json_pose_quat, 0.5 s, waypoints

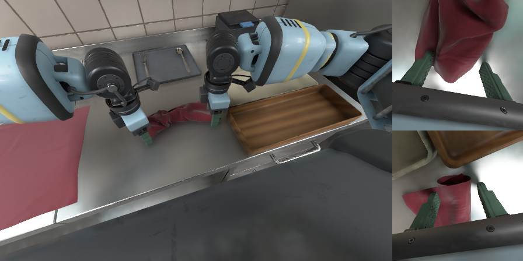R 464 -162 14, 0 1 -100, -99 16 0, 61. L 463 68 13, 0 0 -100, -95 -32 0, 74. Base. Head -17 57. Camera 190 -21 390, 52 -16 -84, -29 -96 0
{"right": {"position": [0.464, -0.162, 0.014], "rotation": [0.004, -0.649, 0.761, 0.001], "gripper": 0.061}, "left": {"position": [0.463, 0.068, 0.013], "rotation": [0.000, -0.812, 0.584, -0.002], "gripper": 0.074}, "base": [0.000, 0.000, 0.000], "head": [-0.299, 1.000]}

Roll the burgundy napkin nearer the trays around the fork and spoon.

{"right": {"position": [0.464, -0.162, 0.012], "rotation": [0.004, -0.646, 0.764, 0.002], "gripper": 0.058}, "left": {"position": [0.463, 0.068, 0.012], "rotation": [0.000, -0.812, 0.583, -0.001], "gripper": 0.071}}
